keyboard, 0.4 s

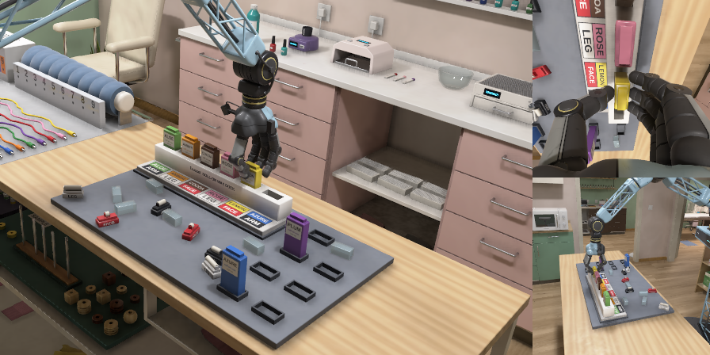R 19 717 1494, 3 100 4, 66 -5 75, 22, tips 0 -23 175, 30 21 177, 0 22 178, -30 22 177. Camera 1692, 3 44 90, 100 -8 0

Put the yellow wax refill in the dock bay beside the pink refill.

> r12 s3 z20 thumb 0 -12 0 index 0 12 0 middle 0 11 0 ring 0 11 0
